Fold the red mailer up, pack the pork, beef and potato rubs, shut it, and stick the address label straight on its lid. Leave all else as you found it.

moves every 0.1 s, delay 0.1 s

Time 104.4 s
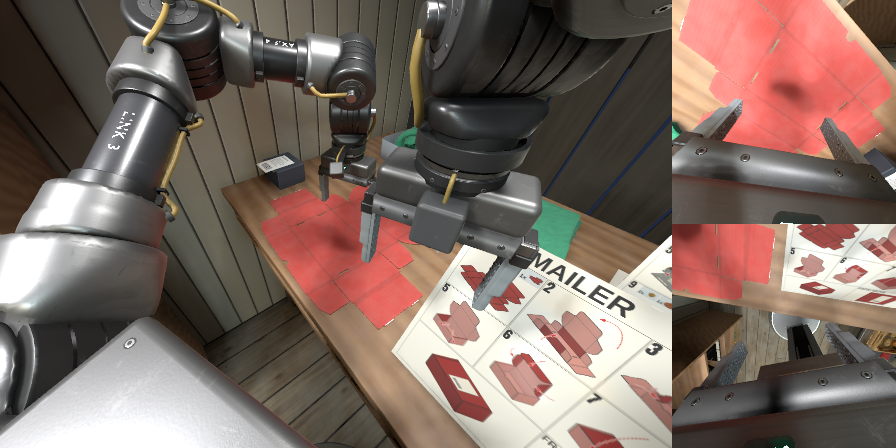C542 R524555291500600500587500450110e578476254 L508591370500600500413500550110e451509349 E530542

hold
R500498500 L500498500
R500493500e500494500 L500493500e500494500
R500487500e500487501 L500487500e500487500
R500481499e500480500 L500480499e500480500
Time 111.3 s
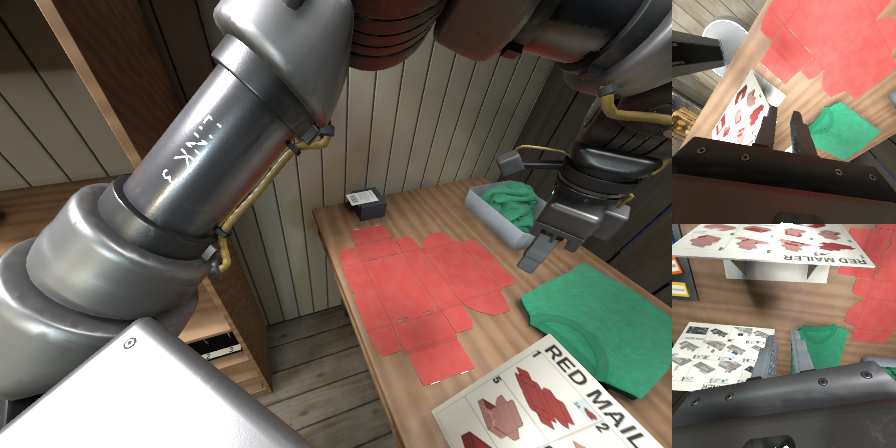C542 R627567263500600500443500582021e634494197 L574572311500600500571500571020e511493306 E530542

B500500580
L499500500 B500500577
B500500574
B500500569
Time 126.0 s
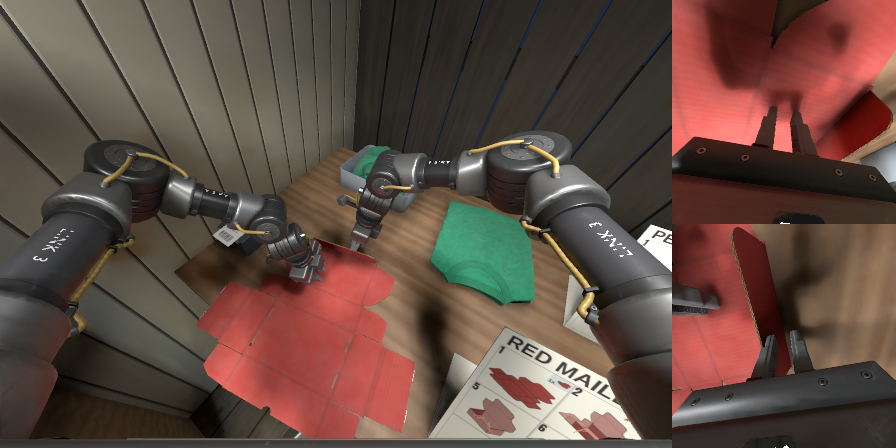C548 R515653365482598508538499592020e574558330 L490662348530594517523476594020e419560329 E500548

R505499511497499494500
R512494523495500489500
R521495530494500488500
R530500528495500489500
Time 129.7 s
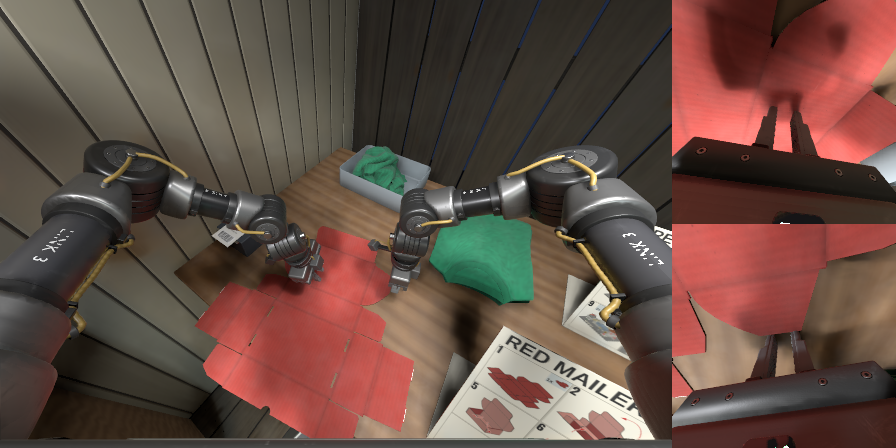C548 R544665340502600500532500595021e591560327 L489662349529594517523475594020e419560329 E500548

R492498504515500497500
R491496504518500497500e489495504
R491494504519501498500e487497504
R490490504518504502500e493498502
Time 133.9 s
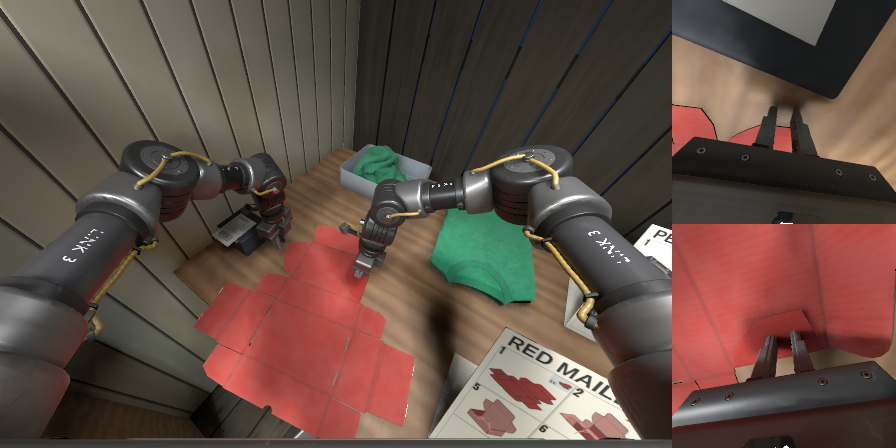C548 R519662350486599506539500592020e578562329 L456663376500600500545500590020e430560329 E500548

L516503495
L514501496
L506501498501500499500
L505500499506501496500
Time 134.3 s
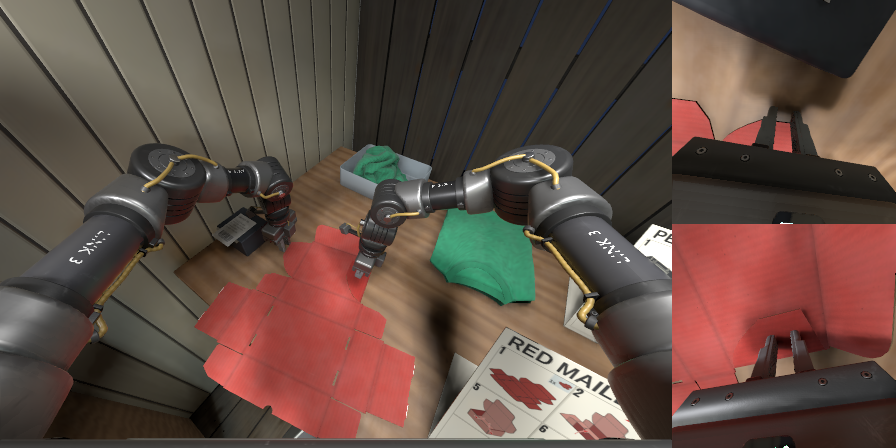C548 R519662350486599506539500592020e578562329 L459664375499600501544500590020e433562329 E500548

L505498499512501492500
L506496499516500489500
L507494498515498488500
L509490498512496486500
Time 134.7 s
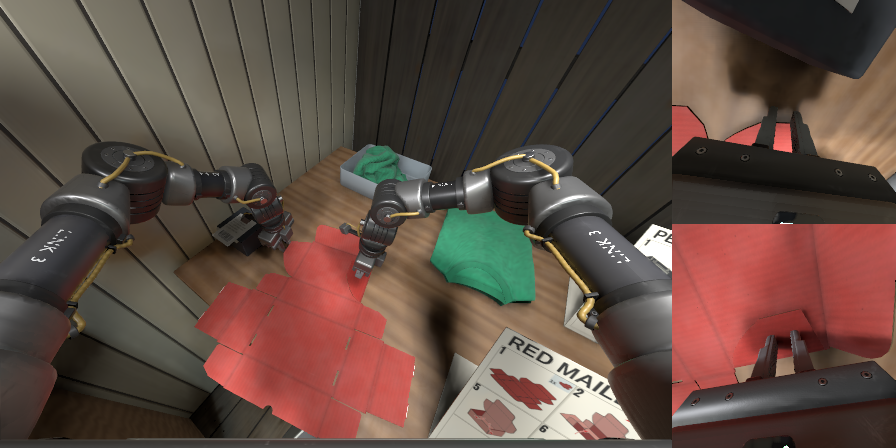C548 R519662350486599506539500592020e579561329 L460663375508598519543479588020e419560328 E500548

L511487497507494483500
L514485496499495482500
L519483494491498482500
L527484492487501484500
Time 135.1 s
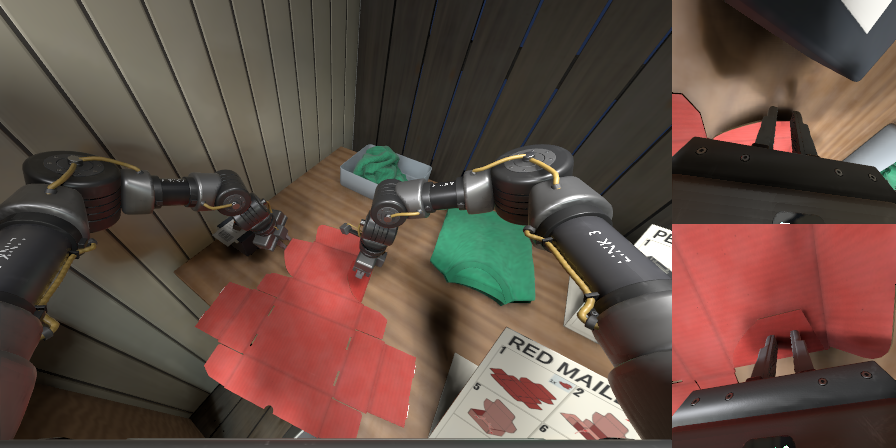C548 R520662350487599506539500592021e579562329 L462657375526593527530466589020e403561324 E500548

L534487489486503488500
L536493486488503498500e527494510
L532497487491503507500e541488514
L530506487492503511500
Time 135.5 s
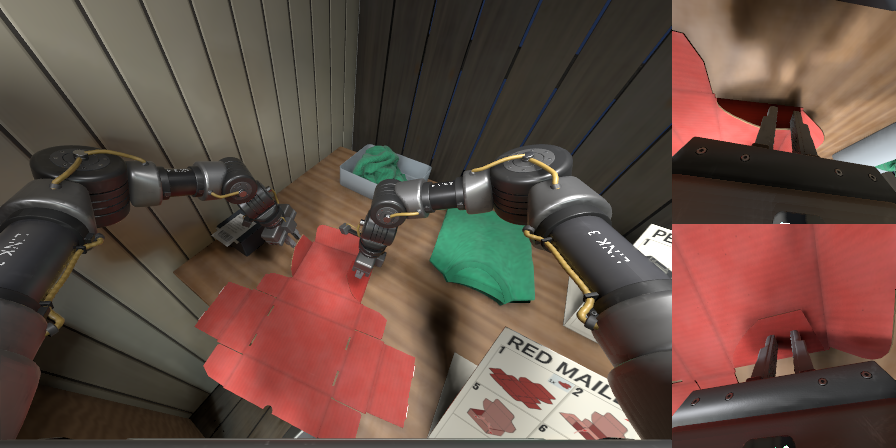C548 R519662350486599506539500592020e578562329 L473652370535593510530479593020e406559325 E500548

R499501501501501500500 L528515489492503512500
R502488502504500496500 L522523491491503513500
R507473503506499493500 L516525494492503511500
R518471497505499494500 L508519497495501507500
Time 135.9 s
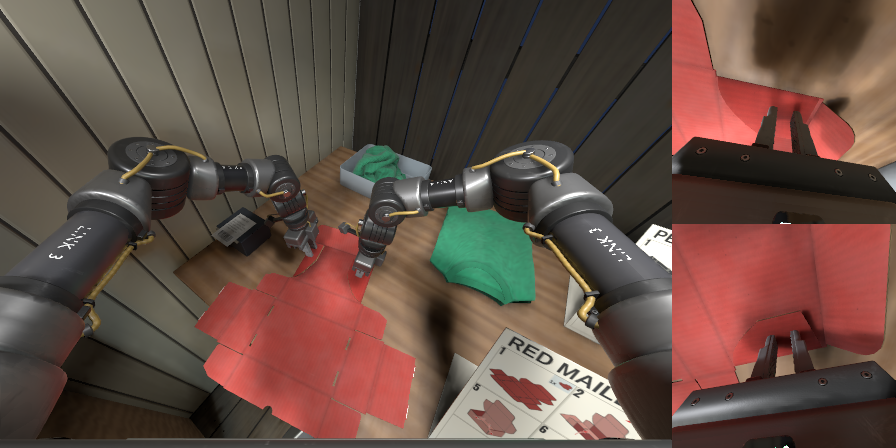C548 R520659350490599509538496592021e577560329 L483658365518598497536496593020e428559329 E500548

R525480487 L502511499
R516490469498500498500e515490498 L500505499
R500496453494500497500e495495501
R488500446492499496500e481500503
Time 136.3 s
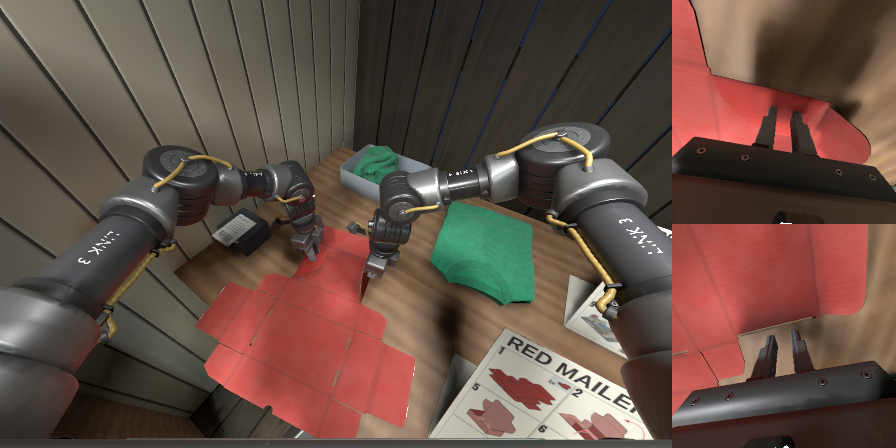C548 R527652342495599510538493592021e583553329 L484662365514599494537500593020e438563329 E500548

R484502448493499496500e478505503 L498504500
R477503463500500500500e475508502
R470506479507501504500e474509502
R464508495513501506500
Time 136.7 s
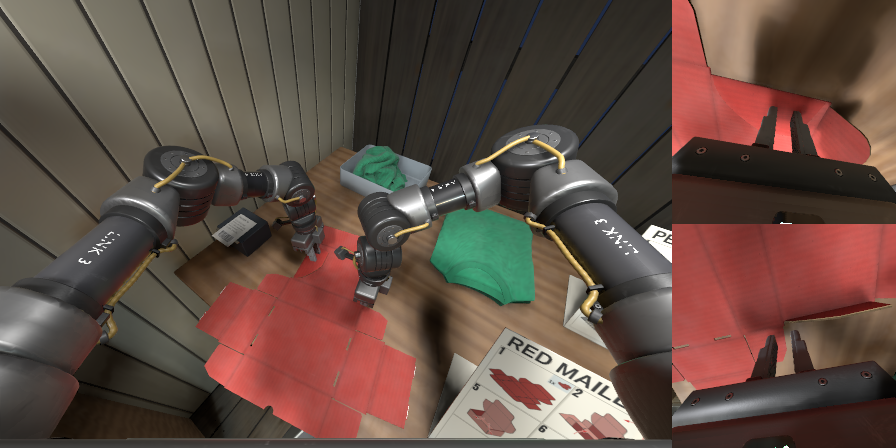C548 R519653324497600506537495593021e575555330 L485663365515599494537500593020e438563329 E500548

R460510505515501507500
R456511516516502506500
R458513522515502504500
R472514516509501502500
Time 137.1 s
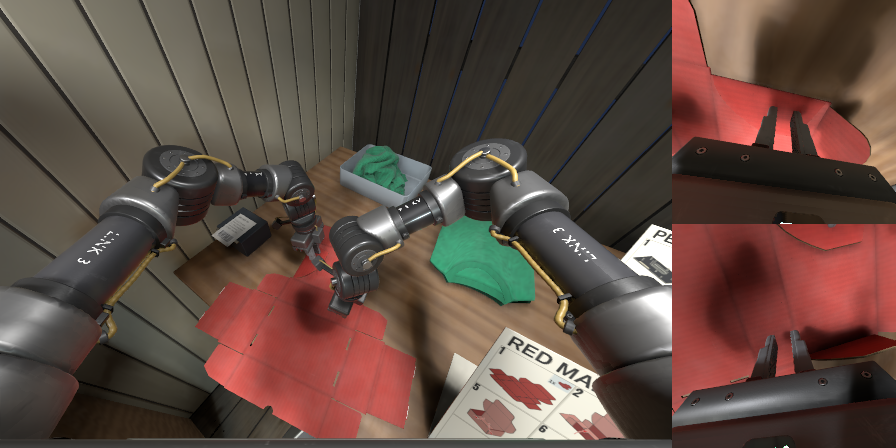C548 R502657327489596528540479589021e561560330 L485662365515599494537500593020e438562329 E500548

R489515508
R500515503e499510498
R502514501e500507499
R501509500
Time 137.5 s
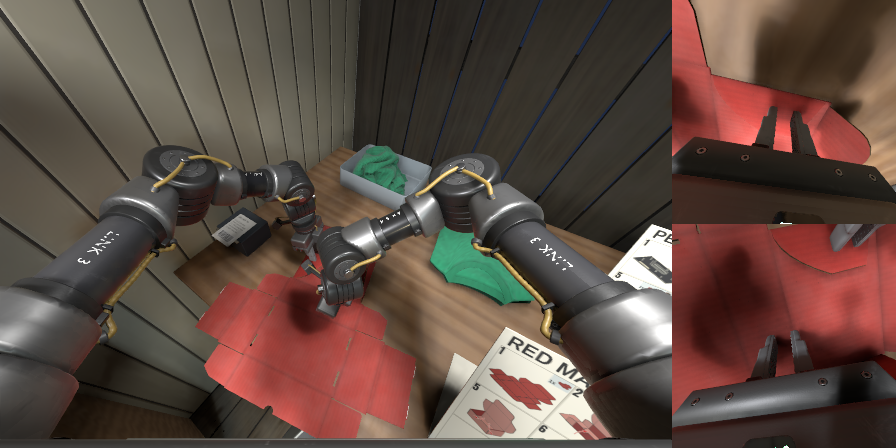C548 R497662330488594533541475588020e554565328 L485662365515599494537500593020e438563329 E500548

R501509501500500500500 L499504500500500500500
hold
hold
hold
hold
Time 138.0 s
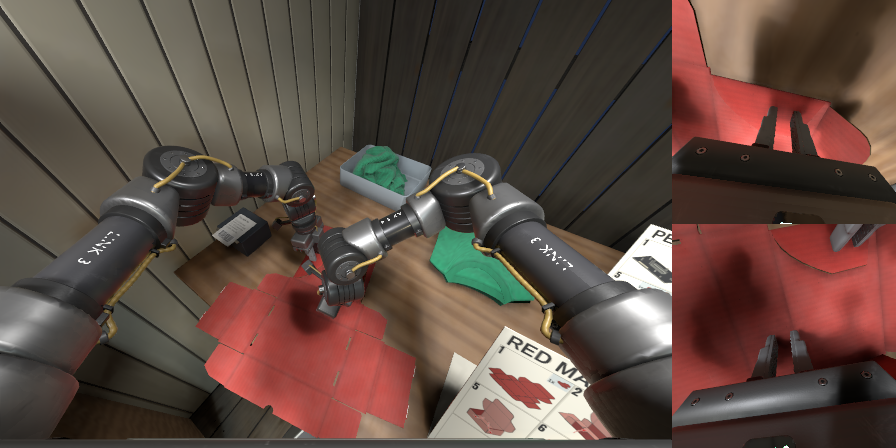C548 R497662330487594533541475588020e555565329 L485662366514599495537500593020e438563330 E500548

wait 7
L497501501500500500500
L492488503505500501500
L485474506510499502500
L476471510508499501500
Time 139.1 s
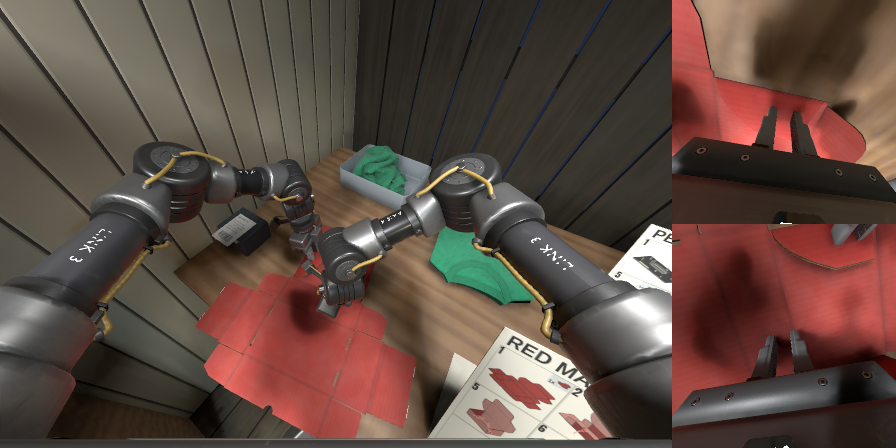C548 R497662330487594533541475588020e554565329 L482657366513599502536493593020e431558330 E500548

L467481510502499501500
L456493501498500505500
L449501488496501510500e479488498
L450507478497502510500e475492497
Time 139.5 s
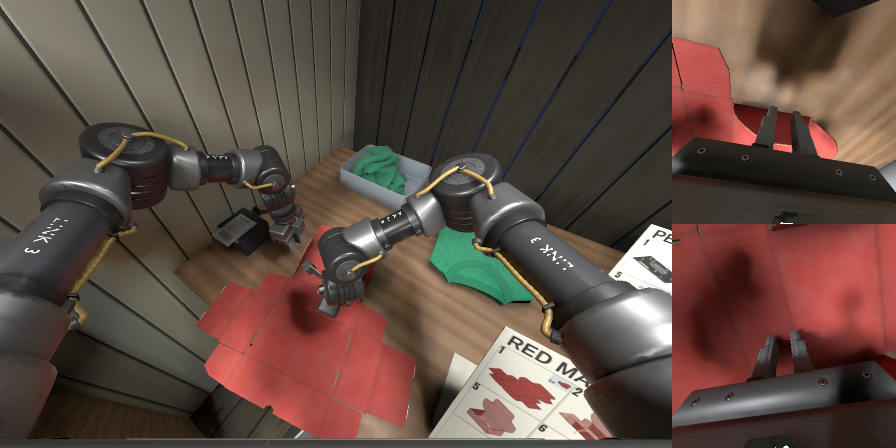C548 R497662330487594533541475588020e555565329 L465652366506600502537496593020e421552329 E500548

L456509474498503506500e469495494
L461512470499504503500
L463514469499504501500
L470515474499504500500
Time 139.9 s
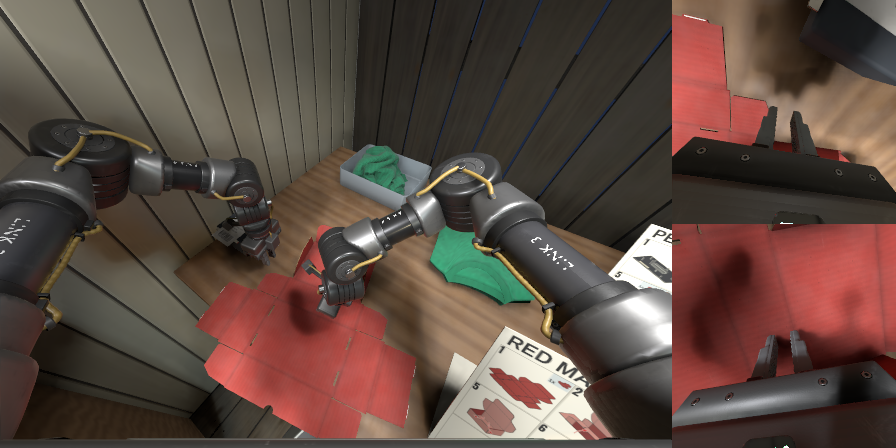C548 R497662330487594533541475588020e555565329 L450656355500600501541499591020e410551327 E500548

L476516479499503500500
L484513486500502500500
L491508493500501500500
L497504499
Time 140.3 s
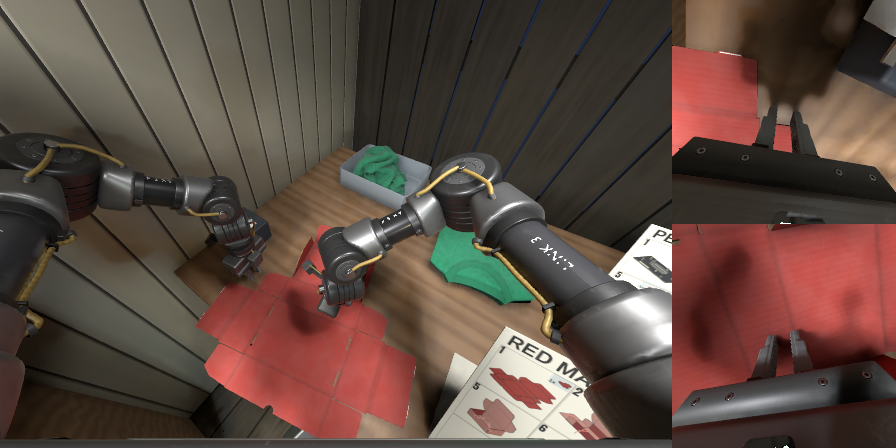C548 R497662330487594533541475588020e555565329 L441661347500600501544499590020e399554323 E500548

Le500504500
hold
hold
hold
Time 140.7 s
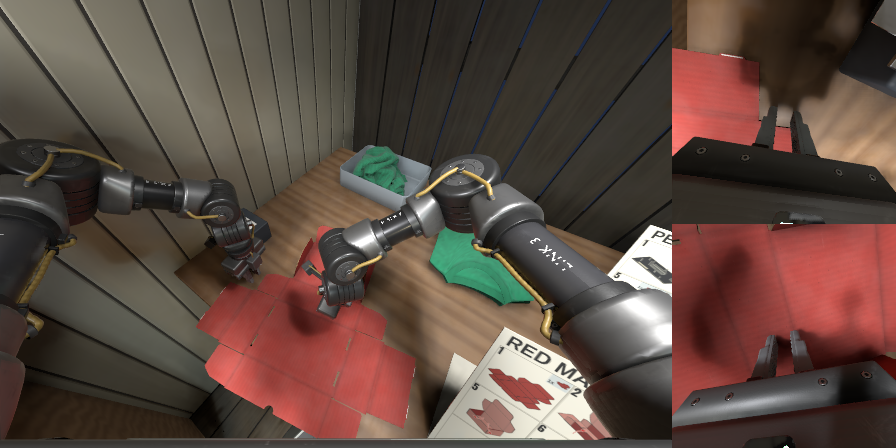C548 R497663330487594533541475588020e555566329 L440662346500600500545500590020e398555322 E500548

hold
hold
L500500502
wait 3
L502506501
L505511500500501500500
L512509497
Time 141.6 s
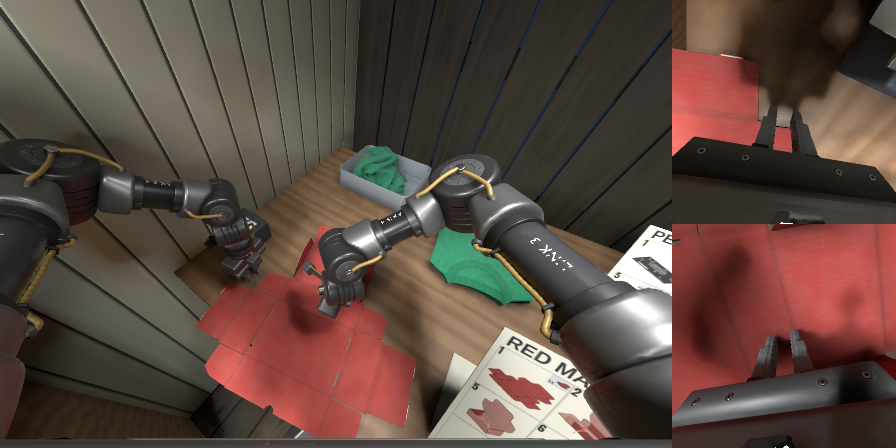C548 R497662330487594533541475588020e555566329 L441663347500600500545500589020e399557323 E500548

L517504495
L514502496
L507501498500500499500
L507499498506501495500
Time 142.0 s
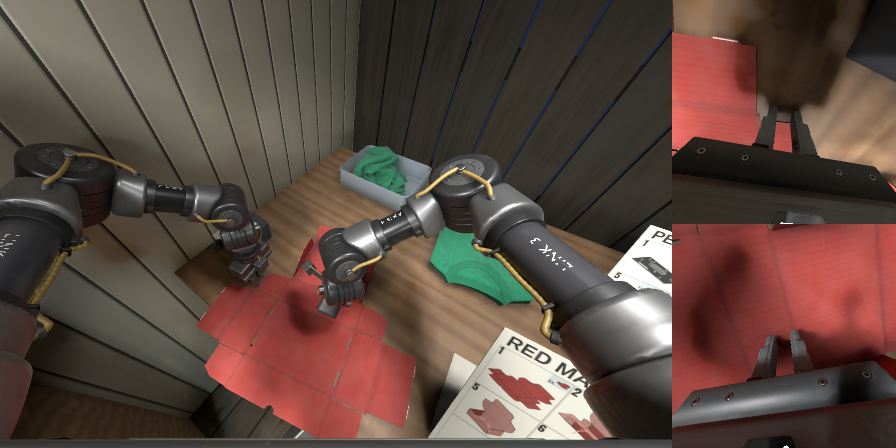C548 R497663330487594533541475588020e555566329 L444664345499600501545500589020e402558324 E500548

L507497498512501492500
L508494498515500489500
L509492498515498487500
L511489497512496485500
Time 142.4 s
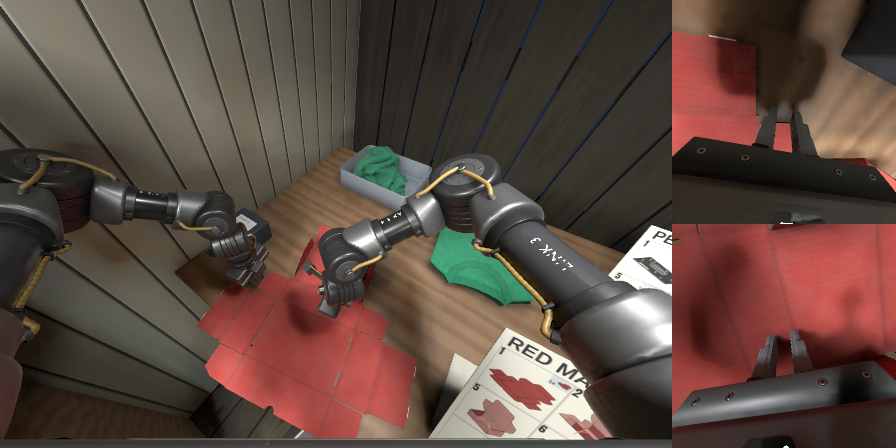C548 R498662330488594532541475588020e555565329 L445663345506599516544483588020e393558319 E500548

L513487496506495483500
L517484495498496482500
L521483494491498482500
L530483491487501484500e496494498
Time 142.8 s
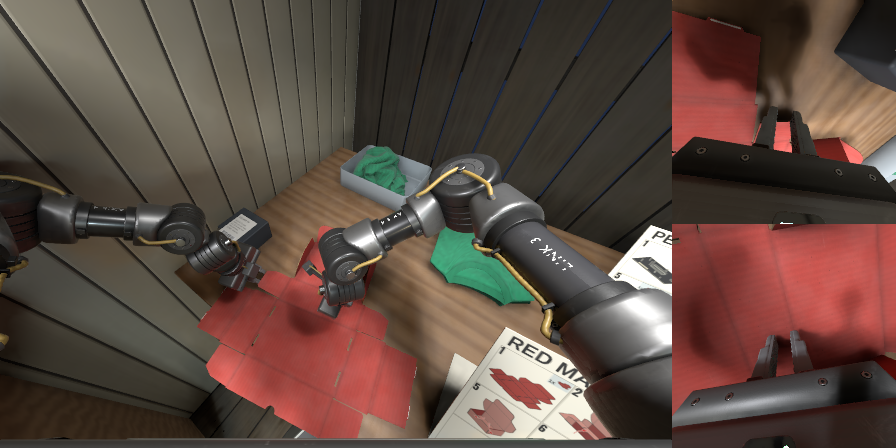C548 R498663330488594533541475588019e555565329 L447658345523593528532466588020e380560311 E500548

L536487489486503488500e508495507
L538494486487503497500e527493520
L534497487491503507500e542491528
L532506486495503511500e549496529
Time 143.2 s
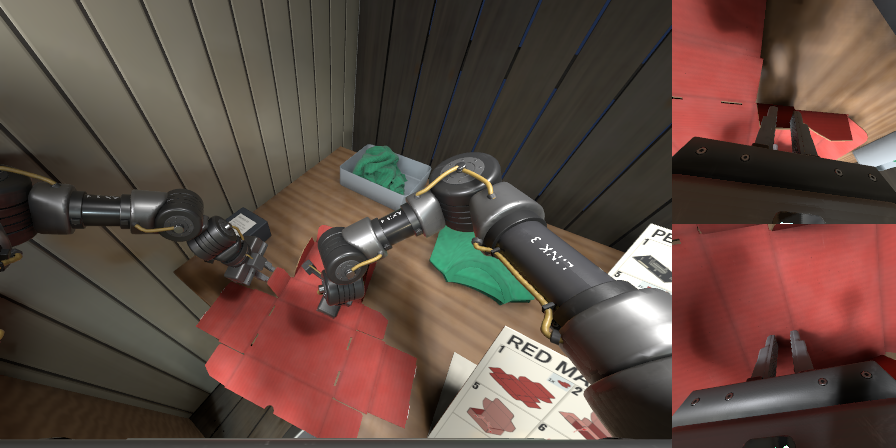C548 R497662330488594533541475588020e554565329 L460651339536593509530479593020e387555317 E500548

L531515488498502511500
L523524491500500509500
L516527495501500507500
R499506501 L507521498501500504500
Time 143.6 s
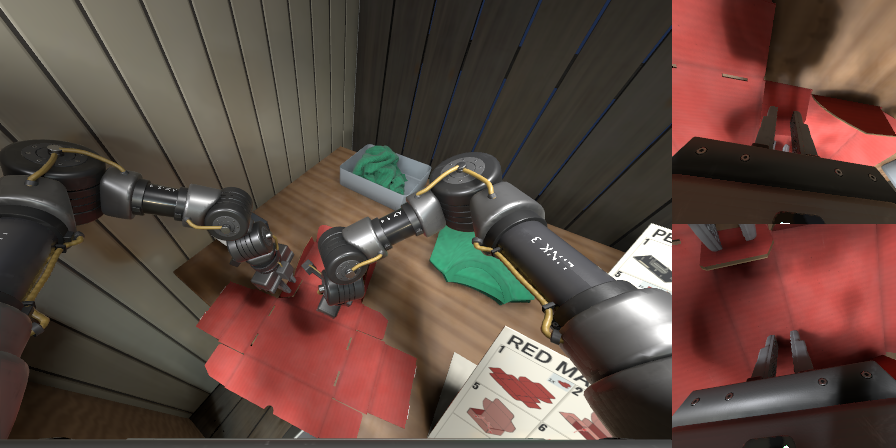C548 R497662330487594533541475588020e554565329 L471656334523597506534486593020e402557324 E500548

R499505502 L502513501
R500504507500499500500 L499506505500498500500
R500504513500497500500 L499504510500497500500
R502504522501495500500 L501504516500495500500
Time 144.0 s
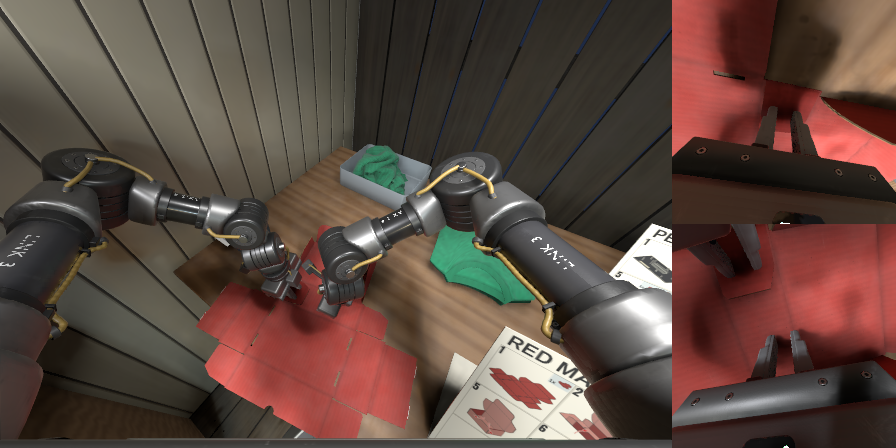C548 R497662330487594532541475588021e555565329 L473661334519598507534487593020e407561326 E500548

R503505530501493500500 L502504522500493500500
R504506538501491500500 L503505528501491499500
R505506543500490500500e515496501 L504505531501489499500e509500503
R505505545501489500500e513495501 L504505532501488500500e511502503
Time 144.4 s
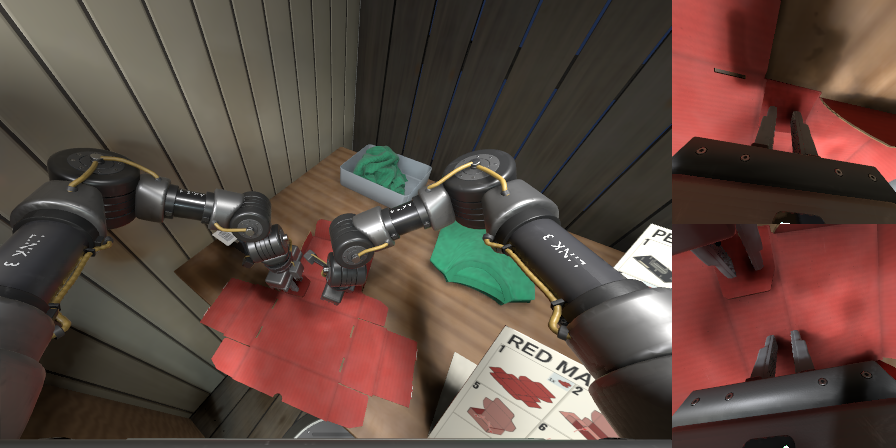C547 R498662340484594531532475592021e561564330 L474661341519598509526487596020e409561326 E500548

R504504543501488500500e509497501 L504504530500489500500e514503503
R504505541501488500500e507500500 L504504530500489500500
R503504539501489500500e502500500 L504505529501488500500
R504505540501489500500e499502500 L504504530501488500500
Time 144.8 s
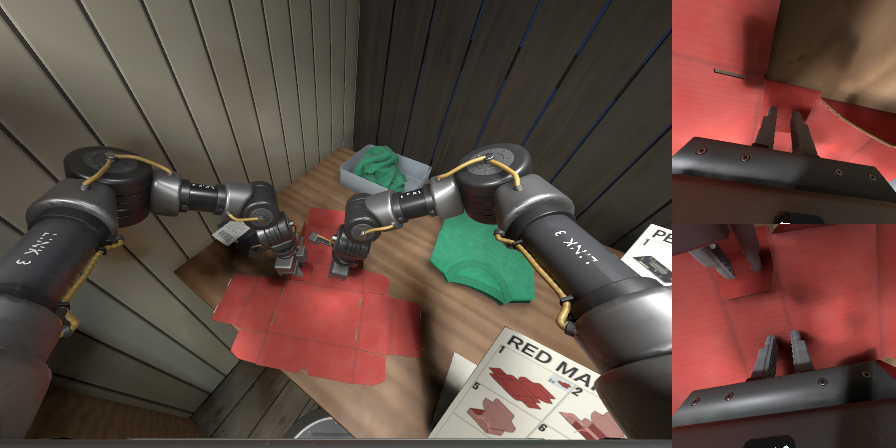C547 R500662357479594527514476596021e565562331 L475661354517598512508487599020e416562328 E500548

R503505538501490500500e495501500 L503502528500490500500
R502504525501493500500e496503500 L497488518498497503500
R503503512e500501500 L488473507496504505500
R511495503499499499500 L474469503497505504500
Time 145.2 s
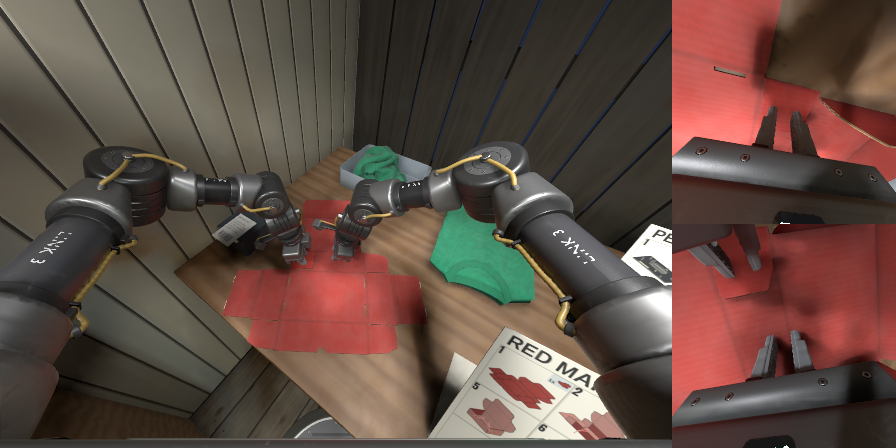C548 R500662368476594525503475597021e564561330 L476660362514598512498488599020e420560328 E500548

R522487498497500497500 L465476502498502503500
R536488493495499494500 L471474501495501507500
R546495491493498492500 L489469501492501509500
R556501489492498492500 L521477500493501503500
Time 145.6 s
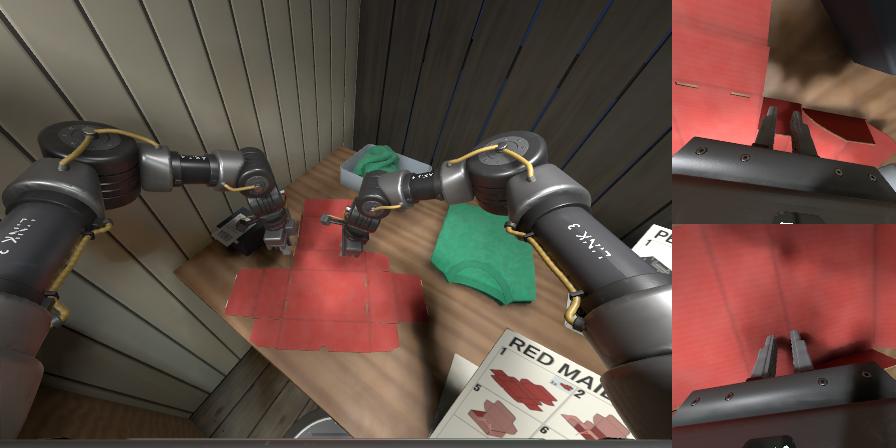C548 R512658366481596519501480598021e572555330 L464646362506600505504495600020e418547328 E500548

R561503489491499492500e524488499 L547494499496500494500
R559503489491498491500 L551512498498500489500
R552502490491498491500e520497497 L541524498500500489500
R542506490493499492500e518507498 L529537499500500490500
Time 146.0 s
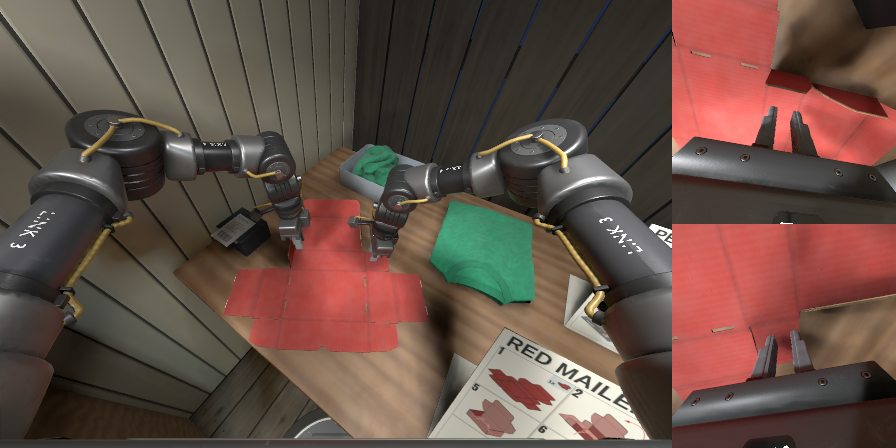C548 R532659363491599509497491600021e578552329 L477644362511599499504501600020e423550329 E500548

R534510492494499494500 L524544499500500490500
R522508495 L515537499e507528498
R509503499 L506524500
R501500500500500499500 L501515500
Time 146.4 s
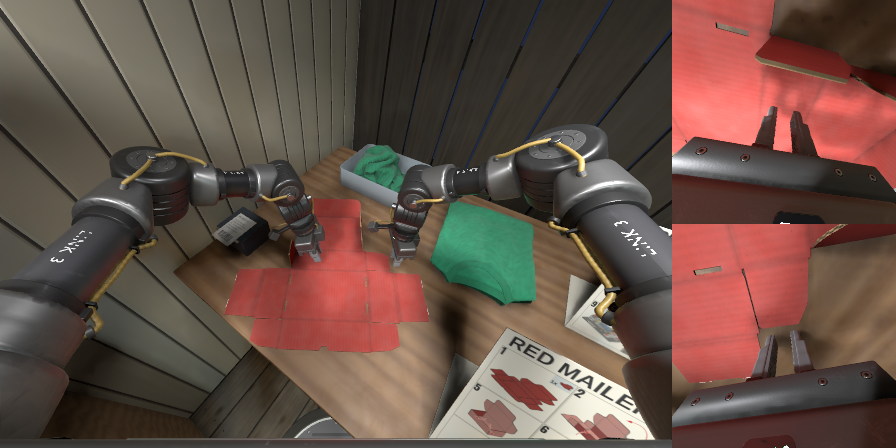C548 R547661359499600500495500600021e586554328 L488659361523597498504501600020e428563328 E500548

L498513499
L499508500
hold
hold
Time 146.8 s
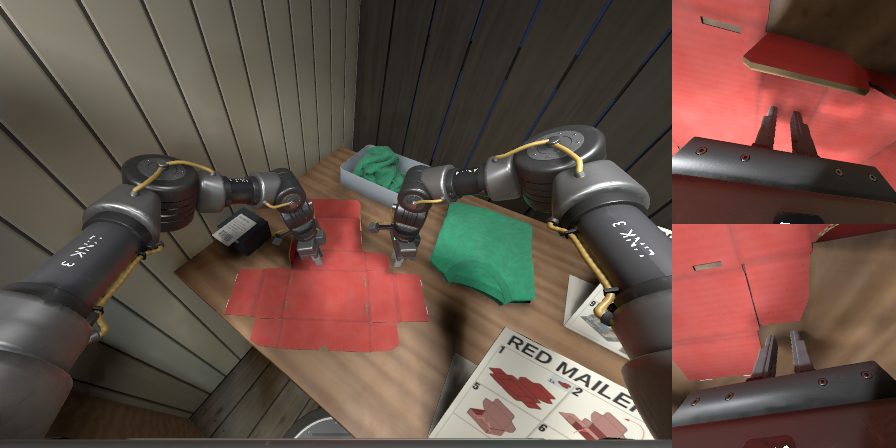C548 R548661360500600500495500600021e585554329 L489663363524597500504500600020e430566329 E500548

hold
hold
R500506501
R499511502
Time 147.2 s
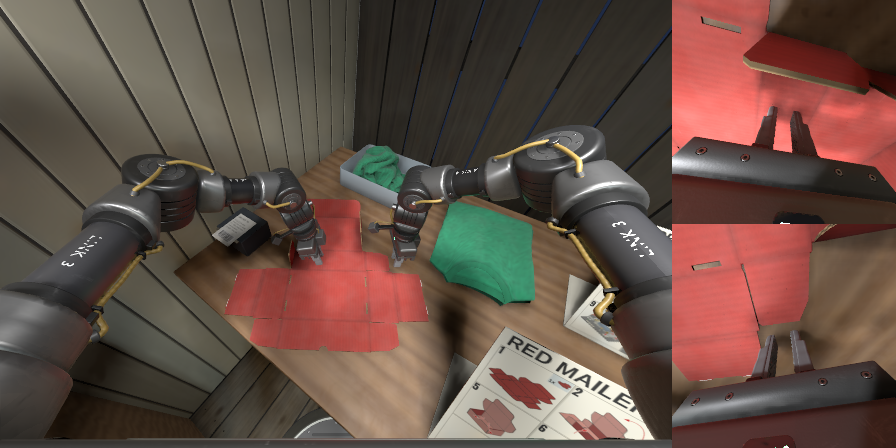C548 R548662360500600500495500600021e585554329 L489663362524597499504500600020e430566329 E500548

R491509503
R484504503
R485502502
R491501501501500501500 L499508500
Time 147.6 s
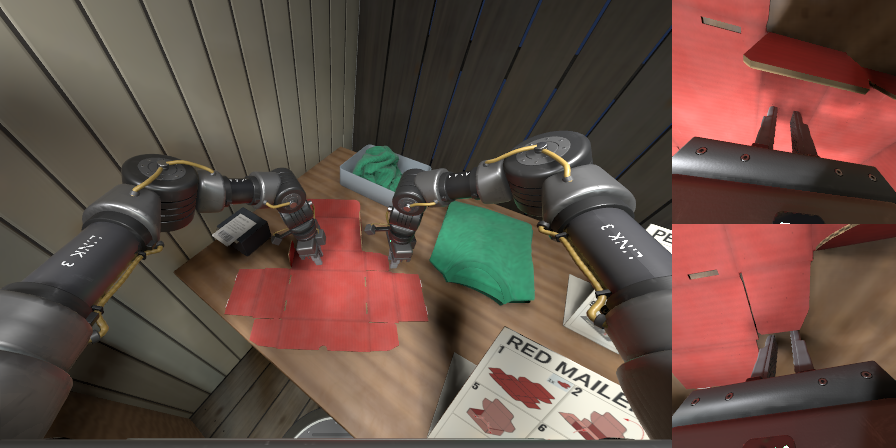C548 R545664360501600500495500600021e581556329 L488663362524597499504500600020e429566329 E500548

R492500501508499502500
R492497502515499503500e522501496 L499508500500500499500
R491495502518500504500e527504494
R490492502518502505500e525503494
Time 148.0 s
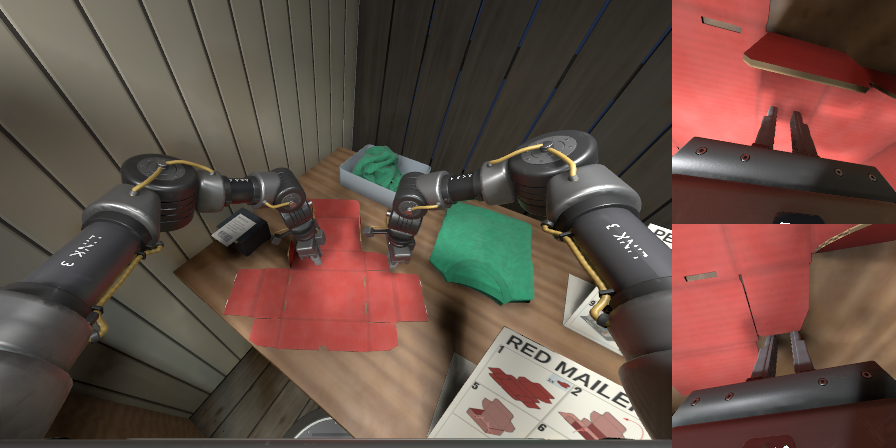C548 R544663360501599511495489599021e585556329 L488663362523597499504500600020e429565329 E500548

R489489502516504508500
R487486501513505512500 L501509499
R484484501506505517500
R479482502499503520500
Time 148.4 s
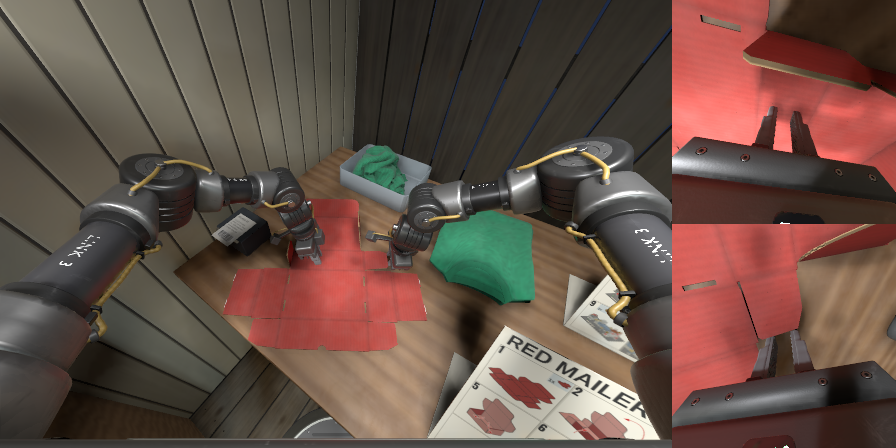C548 R543659361494594534503466594020e595557326 L487662363523597500504499600020e429565329 E500548

R471483503494500520500
R462486504492497517500
R462491503490497507500e478495509
R463496501489497497500
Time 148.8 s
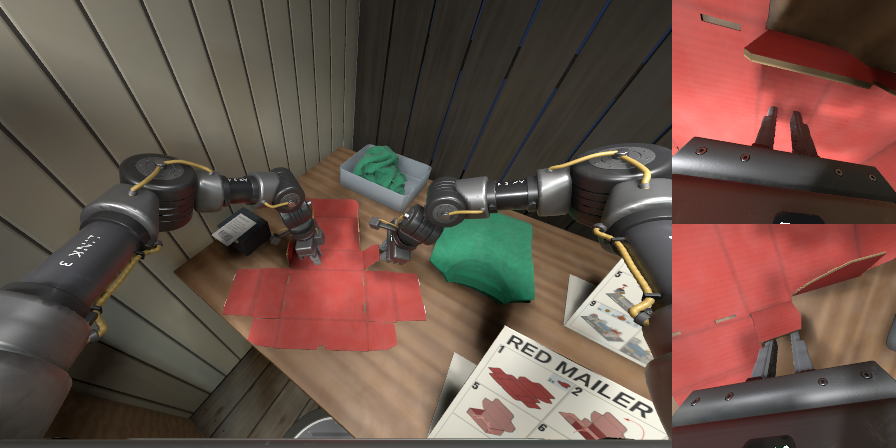C548 R533652361472592529512474596021e603557323 L488662362523597500504499600020e429565329 E500548

R465506500488497492500
R468517501488497491500 L502508499
R475526502487498492500
R483528502488498493500 L503507498
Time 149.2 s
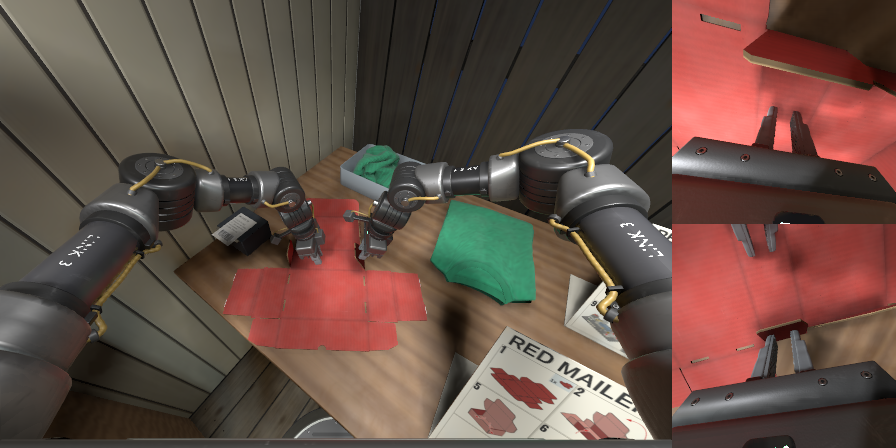C548 R519653361478597512506489599021e583556329 L488662362524597500504499600020e429565329 E500548

R491522502493499496500 L501499490
R497514501 L500490479499500499500
L498488466500500498500
L496494459500500498500e472497496
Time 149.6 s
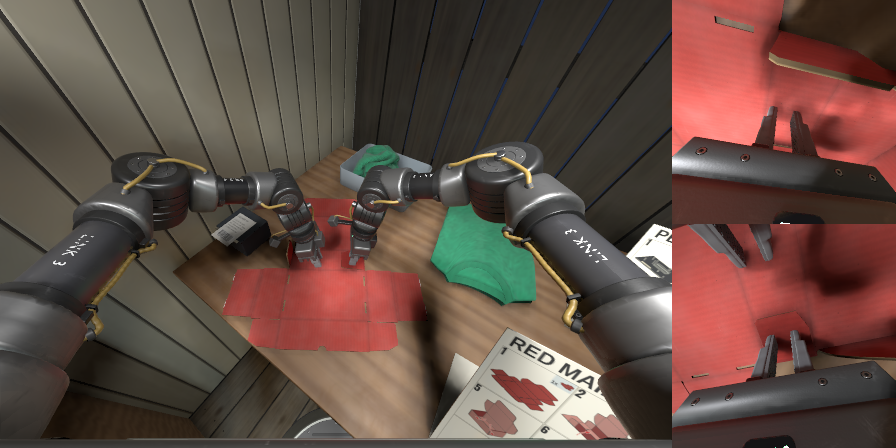C548 R514661361484599500504500600020e568561329 L488661357524597499504500600020e426564328 E500548

L496505472
L498511490
L500513499
L501512501
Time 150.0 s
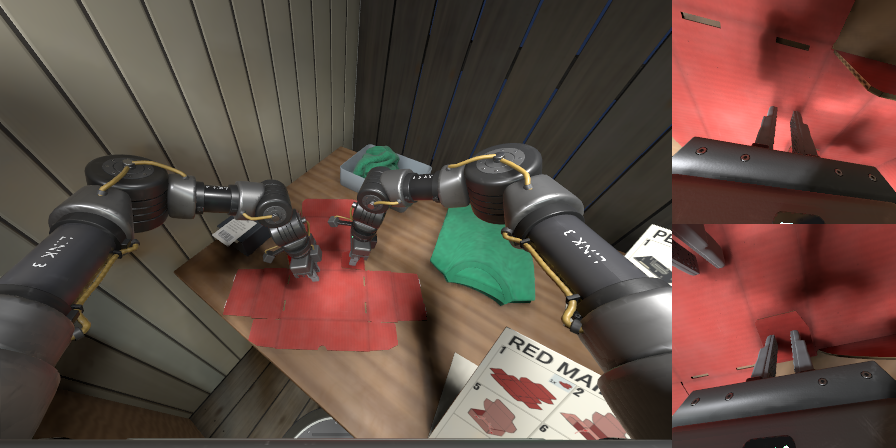C548 R514662361484599501504500600020e568562330 L487661347526597499504500600020e419565327 E500548

L500509501
hold
R501505500
hold
hold
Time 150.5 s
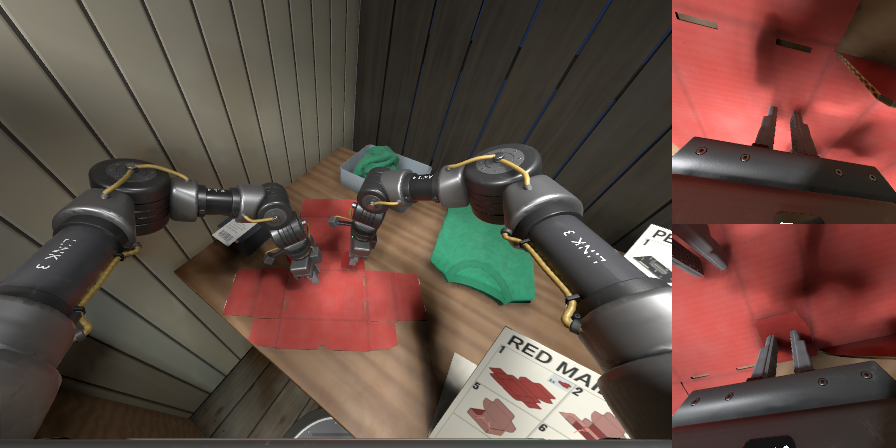C548 R514662362484599501504500600020e568562330 L487663347526597499504500600020e419566328 E500548

R505487500504499497540
R512471501508500494500
R524467502507500496500e523468502
R534479497502500498500
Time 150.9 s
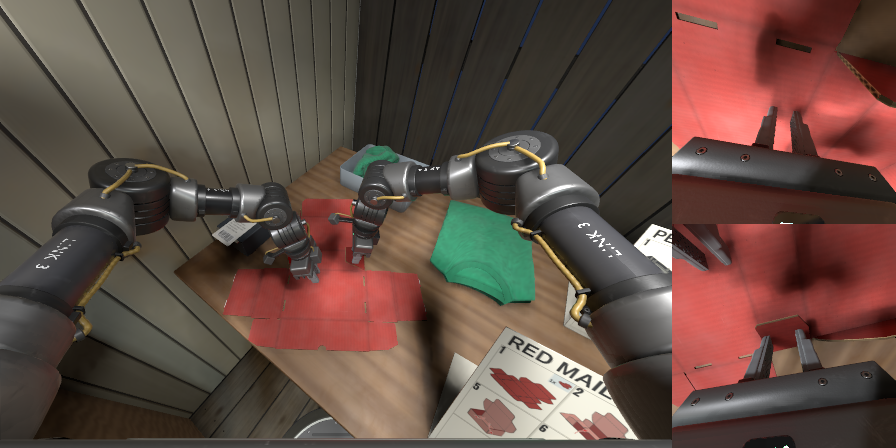C548 R517654361489599508503492600040e571557330 L487662347526597499504500600020e419566327 E500548

R528493480497500496500
R515504461494500493500
R502508450493500493500
R495508450494500494500e490502501
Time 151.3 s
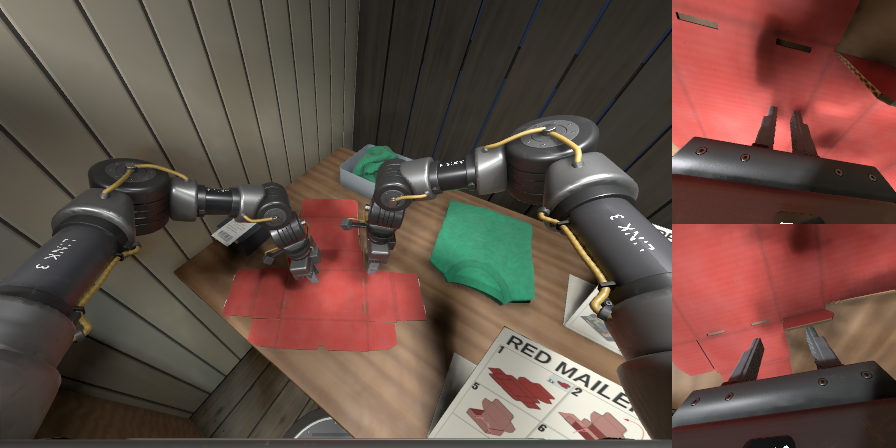C548 R526652350496600504503496600060e578551330 L486663347525597499504500600020e418566327 E500548

R489507451496501496500
R483507453498502498500
R479506454499502500500
R479506455500502500500
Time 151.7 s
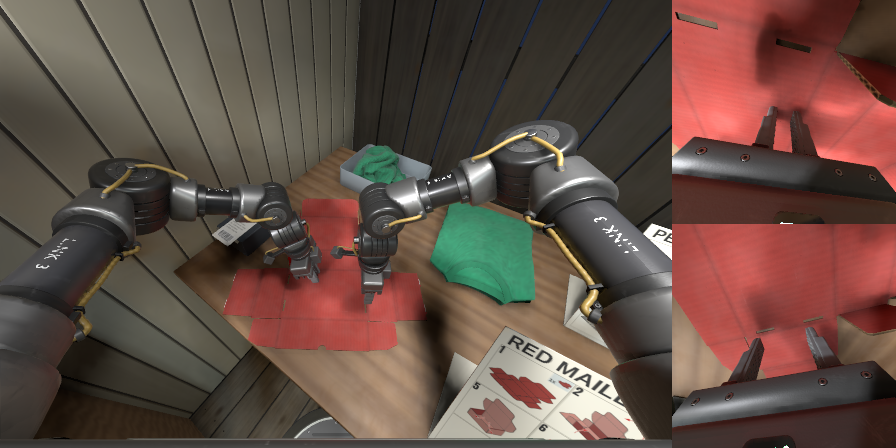C548 R521654329500600501505499600060e574553330 L487662347526597499504500600020e418566328 E500548

R480506456
R481506458499502500500e471510499
R480506456e466508498
R480506455499502500500e463512496
